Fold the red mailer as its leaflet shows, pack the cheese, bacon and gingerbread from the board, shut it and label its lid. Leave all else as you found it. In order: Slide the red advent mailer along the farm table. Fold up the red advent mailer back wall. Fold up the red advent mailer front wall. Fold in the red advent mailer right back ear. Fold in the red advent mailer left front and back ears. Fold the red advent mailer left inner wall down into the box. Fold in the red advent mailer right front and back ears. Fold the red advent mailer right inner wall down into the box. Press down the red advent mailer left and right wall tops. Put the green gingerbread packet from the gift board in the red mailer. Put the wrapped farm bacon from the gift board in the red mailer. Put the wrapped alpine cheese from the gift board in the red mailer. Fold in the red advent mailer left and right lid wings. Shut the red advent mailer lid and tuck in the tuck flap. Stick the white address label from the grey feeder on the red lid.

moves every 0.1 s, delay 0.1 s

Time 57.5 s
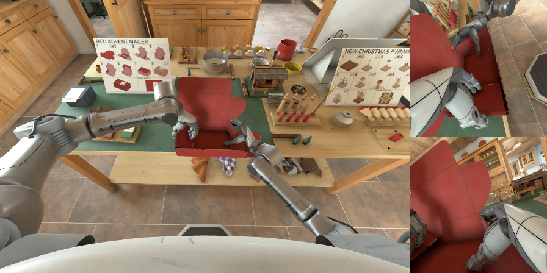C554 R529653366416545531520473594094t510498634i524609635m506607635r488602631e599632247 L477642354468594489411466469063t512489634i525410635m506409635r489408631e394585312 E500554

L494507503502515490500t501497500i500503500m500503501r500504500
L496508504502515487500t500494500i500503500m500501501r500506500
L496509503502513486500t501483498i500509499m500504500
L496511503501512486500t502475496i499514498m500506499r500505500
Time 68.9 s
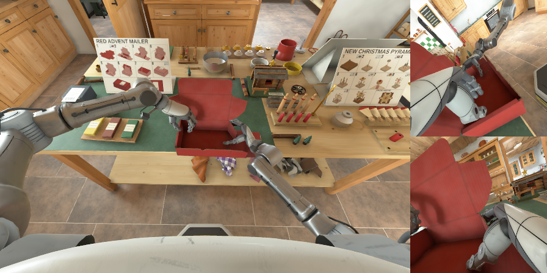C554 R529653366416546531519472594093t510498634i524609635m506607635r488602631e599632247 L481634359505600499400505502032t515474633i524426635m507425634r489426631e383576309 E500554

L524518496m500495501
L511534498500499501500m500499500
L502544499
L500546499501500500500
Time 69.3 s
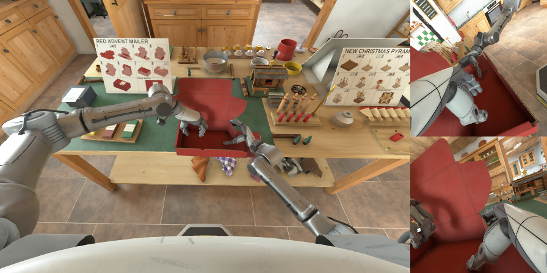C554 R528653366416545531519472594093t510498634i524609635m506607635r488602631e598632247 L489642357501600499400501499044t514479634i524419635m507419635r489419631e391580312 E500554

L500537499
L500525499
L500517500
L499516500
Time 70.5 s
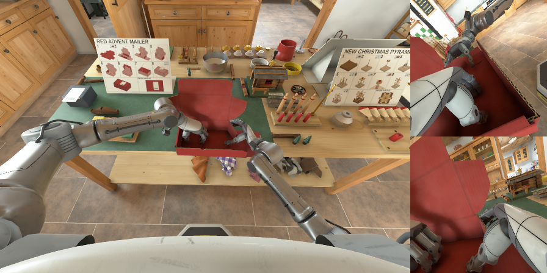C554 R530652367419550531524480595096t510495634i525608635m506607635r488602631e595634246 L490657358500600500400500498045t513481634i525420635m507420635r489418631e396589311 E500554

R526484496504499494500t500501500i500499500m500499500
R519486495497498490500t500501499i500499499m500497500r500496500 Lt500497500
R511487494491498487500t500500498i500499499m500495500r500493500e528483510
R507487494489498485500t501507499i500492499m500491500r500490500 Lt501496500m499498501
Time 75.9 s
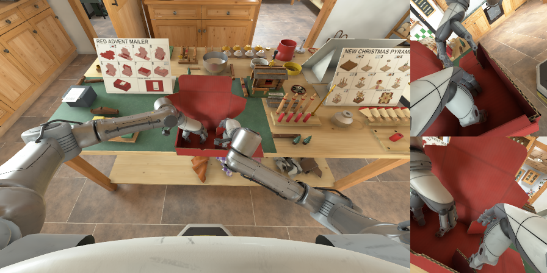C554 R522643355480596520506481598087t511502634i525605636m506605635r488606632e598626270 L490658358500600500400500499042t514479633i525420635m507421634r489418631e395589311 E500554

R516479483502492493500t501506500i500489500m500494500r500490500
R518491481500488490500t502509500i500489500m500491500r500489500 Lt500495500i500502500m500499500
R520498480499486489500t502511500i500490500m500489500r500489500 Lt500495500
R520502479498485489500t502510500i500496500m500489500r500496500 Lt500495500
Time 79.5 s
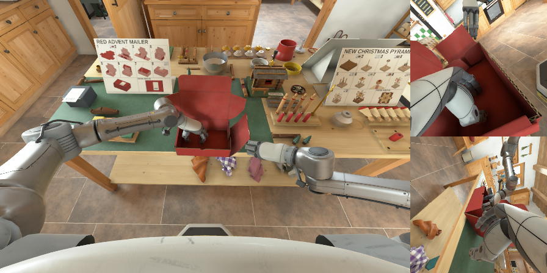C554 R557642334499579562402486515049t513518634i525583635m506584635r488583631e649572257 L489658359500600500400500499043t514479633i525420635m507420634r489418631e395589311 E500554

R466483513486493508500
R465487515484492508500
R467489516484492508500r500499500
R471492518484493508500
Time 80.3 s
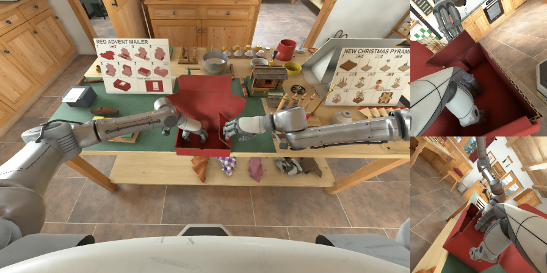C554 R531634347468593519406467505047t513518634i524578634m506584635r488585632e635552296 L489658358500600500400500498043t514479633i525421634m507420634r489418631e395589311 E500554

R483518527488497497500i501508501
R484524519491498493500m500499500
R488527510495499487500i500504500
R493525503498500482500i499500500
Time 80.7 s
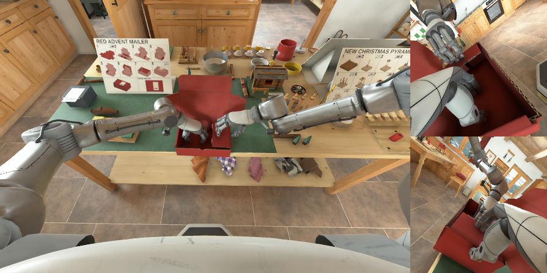C554 R525642355472596502404472506051t513518634i525586636m506584635r488585632e619546314 L490658358500600500400500499043t514479633i525420635m507420634r489418631e395589311 E500554

R498520500499500480500i499498500
R501515500499500484500i500497500
Rm500500501
R501502500500500497500
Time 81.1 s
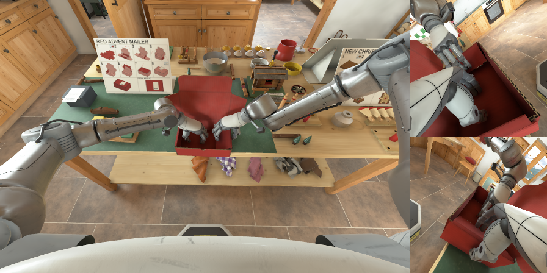C554 R526649355495600500400495506050t513517634i525584636m506584635r488585632e605539323 L490658358500600500400500499042t514478633i525420635m507420634r489418631e396589311 E500554

hold
hold
R498505500500499493500t501503500i500496500r500496500
R497509499499499487500t501505500i500495500m500499499r500495500
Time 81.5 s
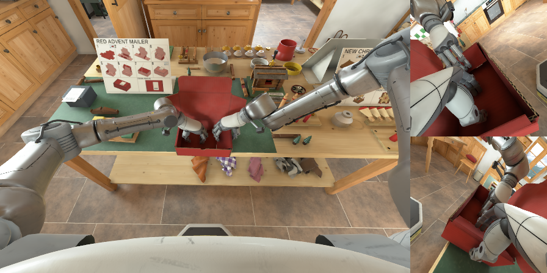C554 R526649355497600500400497507050t513518634i525584635m506585636r488585632e604538324 L489658358500600500400500499042t514479633i525420635m507420634r489418631e395589311 E500554

R497510500499499487500i499500500r500495500
R500510501500500491500t500505499i500497499m500497499r500496500
R502508501500500498500t500507499i500496500
R504506500500500504500t500507499i500494500m500497500r500497500
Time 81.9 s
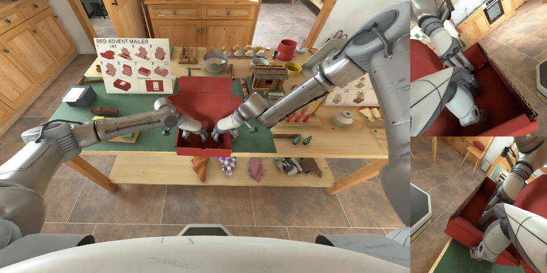C554 R526653355512599500401512506044t514522634i525581635m506583635r488579632e592532329 L490658358500600500400500499042t514478633i525420635m507420634r489418631e396589311 E500554

R505503500500500508500t500508499i499495500m500497500r500497500
R505501500500500509500t500509499i499494499m500496500
R505499500500500509500t500509499i499492499m500496500r500497500
R505498501501500509500t499509498i500491498m500496499r500497499
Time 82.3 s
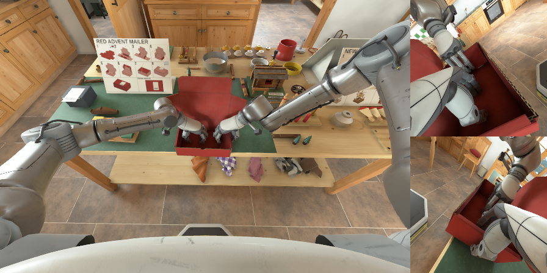C554 R527654355502600500400502505034t515527633i524577635m506579635r488576632e599538326 L489658358500600500400500499042t514478633i525420635m507420634r489418631e395589311 E500554

R504498501501500509500t499510498i500491498m500495499r500497499
R504499501500500509500t499511497i500492498m500496499r500497499
R504499500500500508500t499511498i499492499m500496500r500499500
R503498500500500507500t498512497i499492499m500497500r500499500
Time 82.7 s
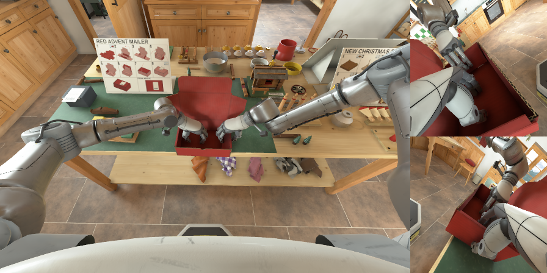C554 R528653355489599501401489505024t516532633i525572634m506573634r488572631e608544322 L489658358500600500400500499042t514479633i525420635m507420634r489418631e395589311 E500554

R503498500500500507500t498512497i499491498m500497500r500499500
R503499500500500507500t498513496i499490497m500495499
Rt498514496i499489497m500495499r500498500
R501500501500500502500t498515495i499487496m500494498
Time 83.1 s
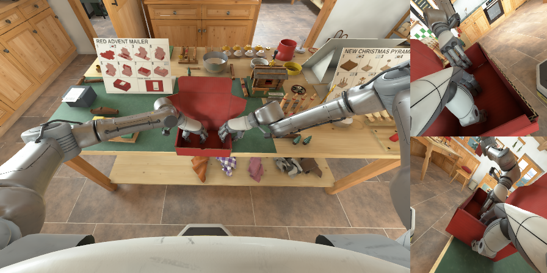C554 R529653355480598501402480505019t516535633i524571635m506571634r488572631e614549318 L489658358500600500400500499042t514478633i525420635m507420634r489418631e395589311 E500554

Rt498516495i499486496m500494498r500498500
Rt497518494i499486496m500493498r500497499
Rt497519494i499485496
R501499501500500503500t497520493i498484495m500492498
R502499501500500505500t497521492
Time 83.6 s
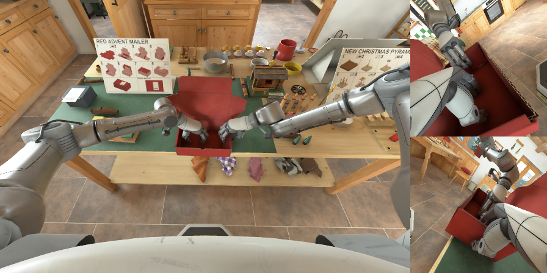C554 R529653355479598501402479505018t516536633i525570635m507570635r489571631e614550317 L490658358500600500400500499042t514478633i525420635m507420634r489418631e395589311 E500554

R503499501501500507500t497523491i498483494m499491497
R503498502501500507500t497524491i498482494m499490496
Rt497524491r500497499
Rt497525490i498481493
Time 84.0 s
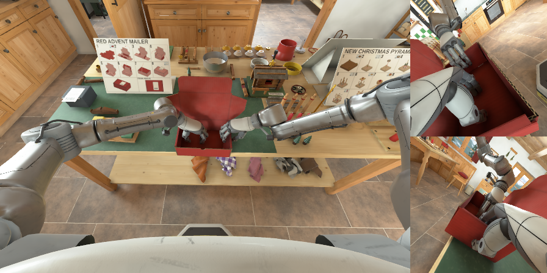C554 R530652355470596502405470505017t516536633i525569635m506570635r488570631e617555314 L489658358500600500400500499042t514478633i525420635m507420634r489418631e395589311 E500554

R499499501500500494500t497526489i498481493m500490496r500497500
R498499501499500488500t497527489
R497500501499500485500t496527488i497482493m500490496r500498500
R497501501499500484500t497529487i497481493r500497499
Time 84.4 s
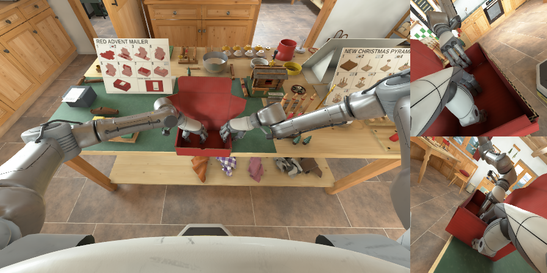C554 R530653356475597502403475505012t517538633i525566635m507567634r489568630e615551317 L489658358500600500400500499042t514479633i525420635m507420634r489418631e395589311 E500554

R497502501499500483500t497530487r500497499
R498503501499500484500t496530486
R500504501500500489500t496531486i497483494
Rt496532486m499493498
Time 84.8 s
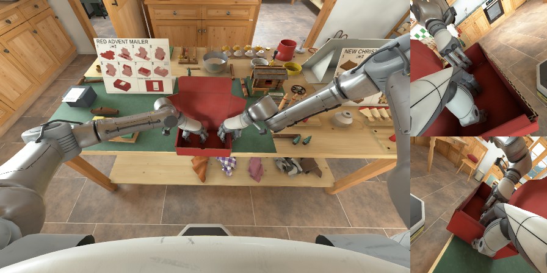C554 R529653356499600500400499506012t516537633i525564634m507565633r489566630e603539325 L490658358500600500400500499042t514478633i525420635m507420634r489418631e395589311 E500554

Rt496532485
Rt496532485i498484494
R502503501500500500500t495532485
R503501501500500505500t495532485
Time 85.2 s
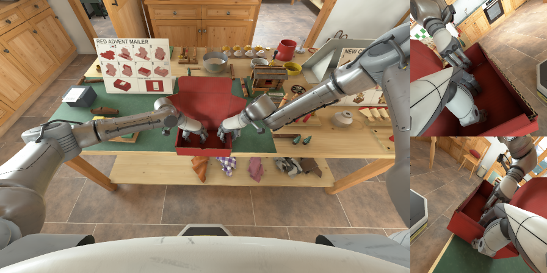C554 R529653356502600500400502505012t516536634i524564634m506565633r488565630e601537326 L490658358500600500400500499042t514478633i525420635m507420634r489418631e395589311 E500554

R504498501500500510500t495532485
R505498501501500513500t494532485
R504498501501500515500t494532485i498483493m500491497
R503498501501500516500t493530486i498483494
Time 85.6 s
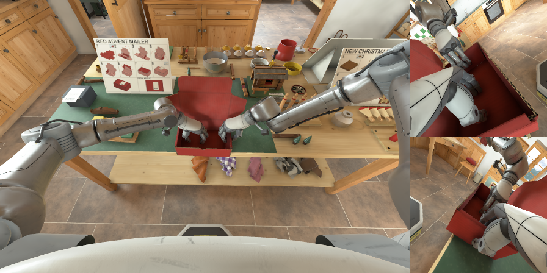C554 R530652355490600500401490505009t517539633i524563634m506564633r488565630e609543321 L489658358500600500400500499042t514478633i525420635m507420634r489418631e395589311 E500554

R501498500501500515500t493528487i498486495r500499500
R500498500501500510500t493528487
Rt493529487m500493497
Rt492528487i498485494m500492497r500499500
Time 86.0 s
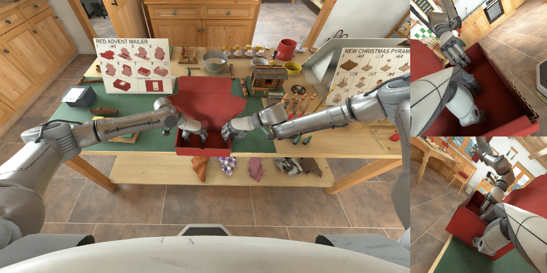C554 R530652356472596502404472505004t517541632i525561634m506562633r489565630e617554314 L489658358500600500400500498043t514479633i525420635m507420634r489418631e395589310 E500554

Rt492528487r500498500
Rt492528487
Rt492529487m499492496
R497499500499500499500t492529487r500498499
R496499500499500494500t492529487i497486494
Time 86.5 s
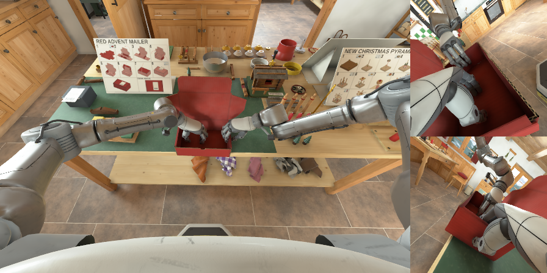C554 R530652356471596502405471505004t517541632i525561635m507562634r489564630e618555314 L489658358500600500400500498043t514479633i525420635m507420634r489418631e395589311 E500554

R496500500499500488500t492529487
R495501500499500485500t492529486
R495502500499500485500t492529486r500499500
R495503500499500485500t492529486
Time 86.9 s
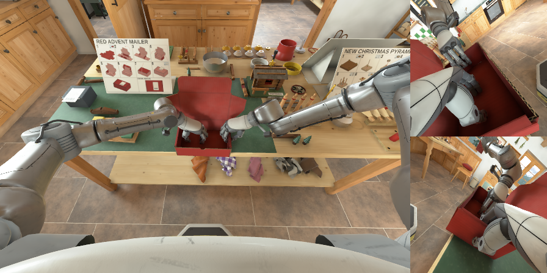C554 R530652356487599501401486506004t517541633i525560634m506561633r489563629e612547319 L489658358500600500400500498043t514479633i525420635m507420634r489418631e395589311 E500554

R496504500499500485500t492529486
R497504500500500490500t492529486r500499500
R498503500500500495500t492530486 Lt500495500i500502500
Rt492530486i498488495r500499500 Lt500495500
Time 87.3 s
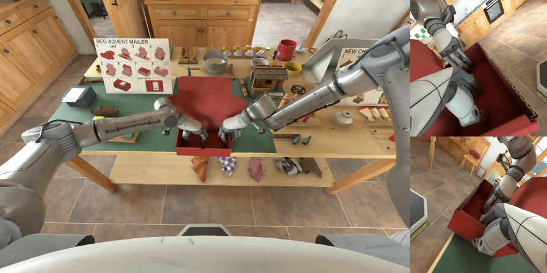C554 R530653356502600500400502506004t517540633i525559634m506560633r489562630e602538325 L490658358500600500400500498042t514479633i525420635m507420634r489418631e395589311 E500554

Rt492530485r500499500 Lt500495500
Rt492530485 L497513498t500494500
Rt492530485r500499500 L497496498t500494500
Rt492530486i498489496 L497477498t500494500
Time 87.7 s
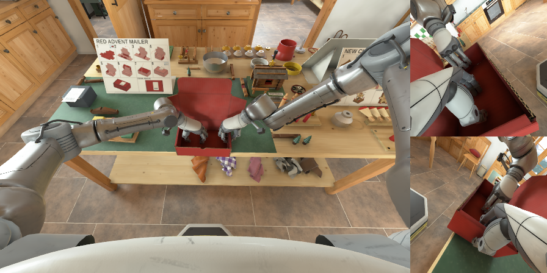C554 R530653356503600500400503506004t517540633i525559634m506560633r489562630e601537325 L489658358500600500400500498042t514479633i525420635m507420634r489418631e395589311 E500554

R500503500t492530486r500498500 L499458499t500498500
R501503500t492530486 L500450498t499506501i500497501m500499501
R502503510500500500500t492530486 L500451499e492472509
R503502517t492530486r500497499 L500461500
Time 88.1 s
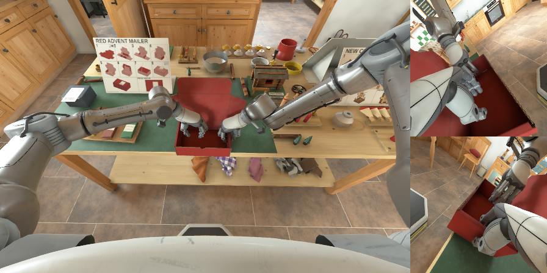C554 R530652356503600500400503505004t517540633i525560634m506560633r489561630e601536324 L489641357501600500400501499040t514476634i525421635m507419635r489418631e391582311 E500554

R502503513500500500500t492530486 L500480500499499500500
Rt492530486i498488495
Rt492530486
R500499499500500500500t492530486 L500499499
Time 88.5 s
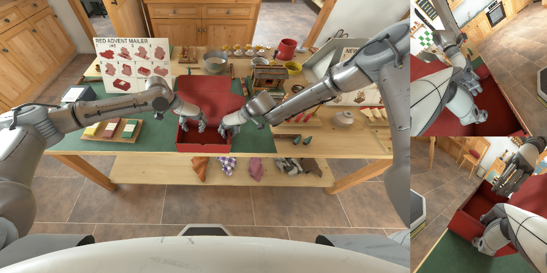C554 R530652360502600500400502505004t517540633i525560634m506561633r488561630e599537325 L489634357501600500400501498044t514479634i525419636m507419635r489418631e389576312 E500554

Rt492530486i498489495r500496499
Rt492530486
Rt492530486
Rt492530486i498489496
Rt492529486r501495498
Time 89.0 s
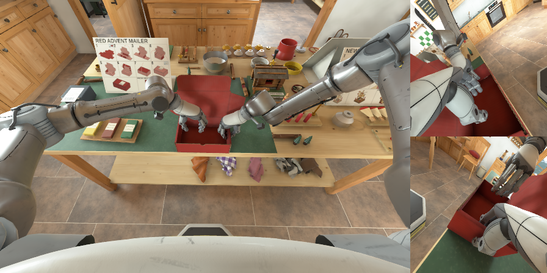C554 R530652360502600500400502505004t517540633i526560634m506561633r488561631e599536325 L489633357501600500400501498044t514479634i525419636m507419635r489418631e389576312 E500554

R501501500t492529486 L500497498
R502502503501501499500t492529487m500492497 L500492498501500500500
R503502511t492529487 L494490503
R503501522500500500500t492529486i497490496 L486491510
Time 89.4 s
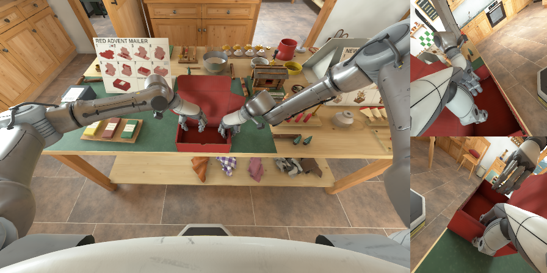C554 R530652361502600500400502505004t517540633i526560634m507561633r489561631e599537325 L489631357501600500400501498044t514479634i525419636m507419635r489418631e389575312 E500554

R502501529500500501500t492530486 L480493515
R501500530500500502500t498526490i498491497m499493497r500496498 L478494516
R502500521500500502500t496512496i500496499m499497499r500498499 L480496514
R502500509501500503500t500499500i501500500m501500500r500501500 L481498514500501499500t500498500i500501500m500501500r500501500
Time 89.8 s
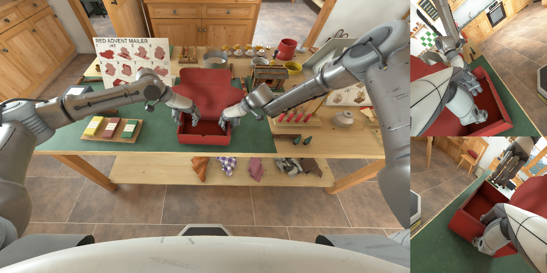C554 R531652372500600500400500505004t517540633i525561635m507561633r489561630e594538327 L481629363502600500400502498044t514479634i525419636m507419635r489418631e386572311 E500554

R502500502501500503500m500501500 L482502513500502498500t501495500i500505500m500504500r500504500
R502500500501500503500t500499500i500501500r500501500 L483505514500502497500t501494500m500505500r500505500
R501485501500500504500m500501500r500501500 L483509514500502497500t501495500i500505500m500505500r500505500
R501464501500500505500t500499500i500502500m500502500r500502500 L483511514500503497500t500496499i500503499m500501499r500504500
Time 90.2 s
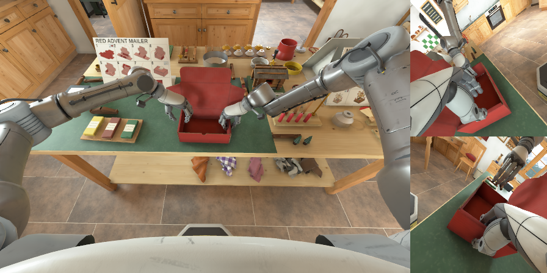C554 R531652374496600501400496505007t517538633i526562635m507562634r489562631e595541327 L474630368504600500400504500037t514475634i525423636m507422635r489422631e384571310 E500554

R507456498500500504500t499495499i500506499m501507500r500507500 L484511513500503497500t500501500i500501500m500501500r500501500
R516463492500500503500t498489500i500510500m500510501r500510500 L484511512500503497500t500499500i500501500r500501500
R516478491500500502500t498491500m500509501r500509500 L489507509501502498500t500491498i500505499m500503499
R508491495t499495501i499506501m499505501 L496503504t501483496i499509498m500505499
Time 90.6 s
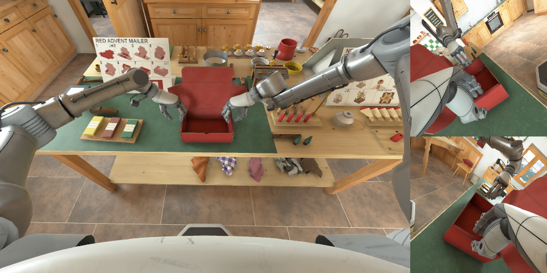C554 R535636373490600501401490505023t515531633i526570635m508570634r489571631e602531323 L467635375510600499401510505032t515473634i525426635m507425635r489425631e386574310 E500554

L500500500500500500500t500501500i500499500m500501500
Rr499501501 Li500496501
hold
Lt499504501
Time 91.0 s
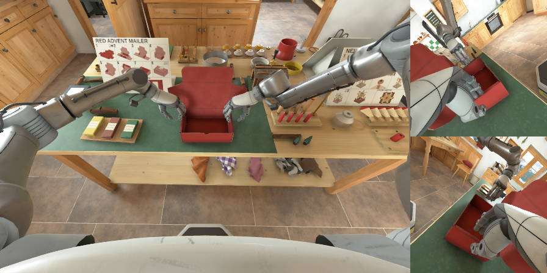C554 R536636372490599501401490505029t515528634i525573635m507573635r489574631e604529322 L466636376510599500401510505027t515470633i525427635m507427635r489425631e386575310 E500554

hold
R500498497 L500498499
hold
hold
hold
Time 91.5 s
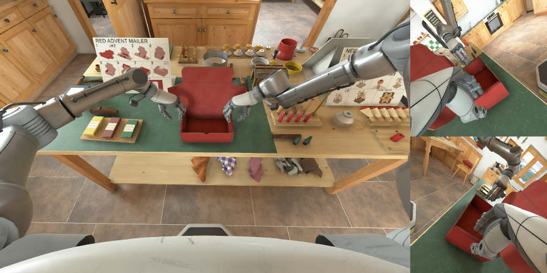C554 R536635372490599501401490505029t515528634i525573635m507573635r488575632e604529322 L466635376510599500401510505030t515472634i524426635m507426635r489425631e386574310 E500554

R506503503500499500500 L506503499500498500500
R511507507500497500500e499515502 L510508500500497500500
R509511506e502522501 L509512500
R504513502e501521501 L503512499
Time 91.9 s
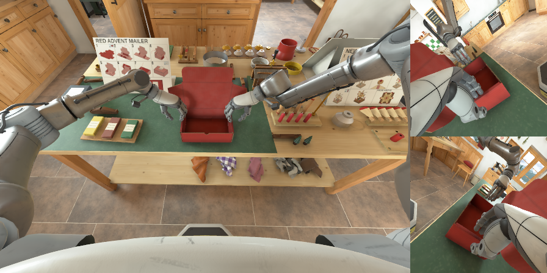C554 R538636373490599501401490504029t515528634i525573635m507573635r488575632e605531322 L468636376510599500401510503030t515472634i524426635m507426635r489425631e387576310 E500554

R499509500e498515502 L501508498
R498507499 L501507498m500498502
R497507499m500502502 L503507499
R497506499i500502501m500503503 L503506499i501499501m500497503
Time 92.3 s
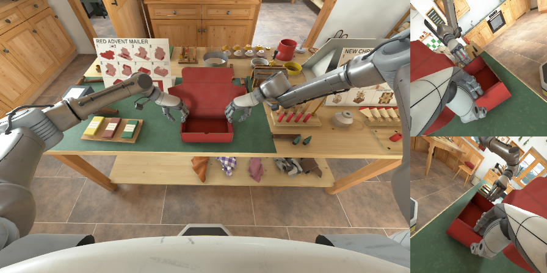C554 R538639375489599501401489502028t515528634i525572635m507572634r488575632e605536323 L469639377511599501401511502029t515472634i524427635m506428633r489425631e388577311 E500554

Rm500505503 Lm500495504
Ri500504501m500506504 Lm500493505
Ri500503500m500508504 Lm500491505
Ri500501500m500509505 Lm500490506
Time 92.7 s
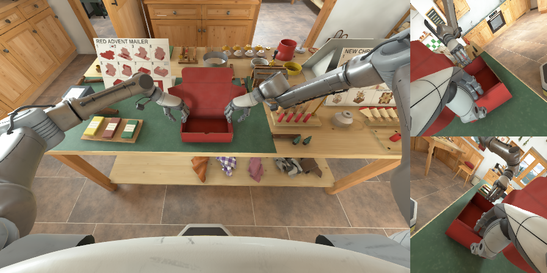C554 R538639375489599501401489502027t515528634i525574636m506569633r488575632e605536323 L470639377511599501401511502028t515472634i525426636m506432633r489425631e388578312 E500554

R500503499i500499500m500510505 L500504499m500489506
R501493499m500511506 L499493499m500488506
R503480499m500512506 L496481499t500501500m500486505r500499500
R511472499m500506502 L487472499t499504500i500496499m500486502r500496500e489481500
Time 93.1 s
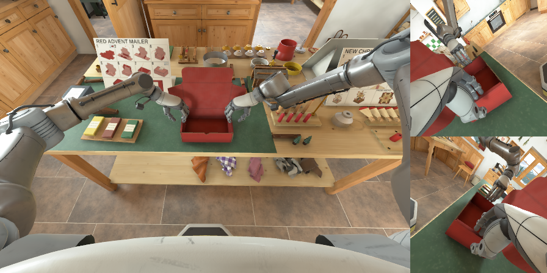C554 R538638375489599501401489502029t515528634i525574636m506573636r488575632e606535322 L470638377511599500401511502030t515472634i525426636m506427636r489425631e388577311 E500554

R522469497m500496498e515482489 L477469497t499508500i500493500m500495498r500493500
R531471494500501500500m500494497e522489485 L467473496t498510500i500490500m500497497r500490500
R536474493500503501500e527493481 L462480497500500501500t498511500i500489500m500496497r500489500
R535479487500507501500m500498499e532493475 L459493495501501502500t498511500i500489500m500492499r500489500
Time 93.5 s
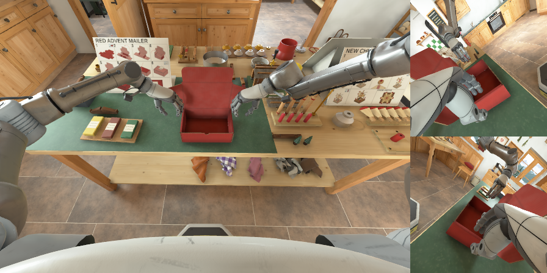C554 R546626373490599501401490503031t515528634i525574636m506576637r488575632e612527316 L461627376510599500401510502046t514479634i525419636m506415637r489418631e381569308 E500554

R531483480500512502500e534491470 L458505492502502503500t499509500i500491500m500492500r500491500
R529484474500516502500 L457513490502502504500m500495500
R528484471500517502500 L457515489502502505500
R528485470500517502500 L458517488502502505500
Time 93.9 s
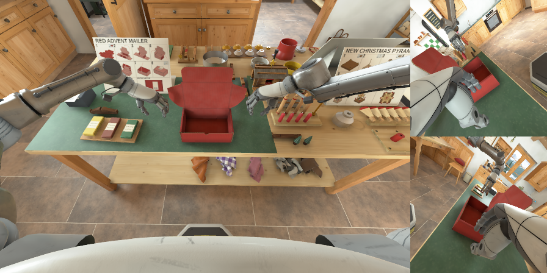C554 R559619366488599503403488519030t515528634i525574636m506574636r488575632e627522302 L444627373507600503400507505067t512491634i525408636m506407636r489407631e372566301 E500554

R528486471500517503500 L461516489502502505500
R528486471500517503500 L475510493
R526487473500516502500
R516491482500510501500 L500499499500500501500
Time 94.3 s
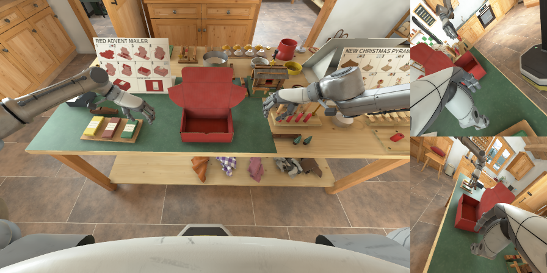C554 R570613356486599507409485540030t515528634i525574636m506574636r488575632e641518283 L429633370501600505400501507068t512491634i525407636m506407635r489406631e367566295 E500554

R506496493500504501500
hold
hold
R499500499
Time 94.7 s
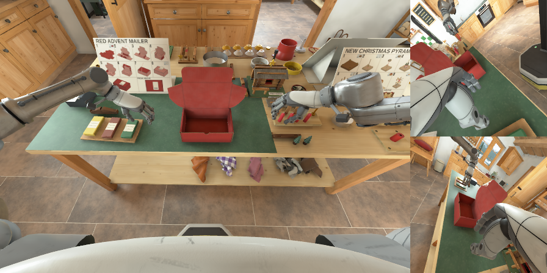C554 R575610351485598509416483551030t515528634i525574636m506574636r488575632e644517275 L428634370500600505400500507068t512491634i525407636m506407635r489406631e367566295 E500554

hold
B501504500
B502516499
B505532498
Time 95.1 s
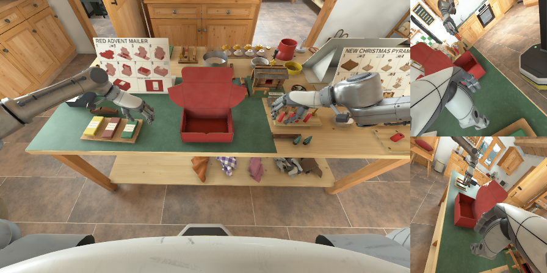C554 R575611350485598509415483550030t515528634i525574636m506574636r488575632e644517275 L428633370500600505400500507068t512491634i525407636m506407635r489406631e366566295 E500554

B507545497
B508549498
B506544498
B505533498
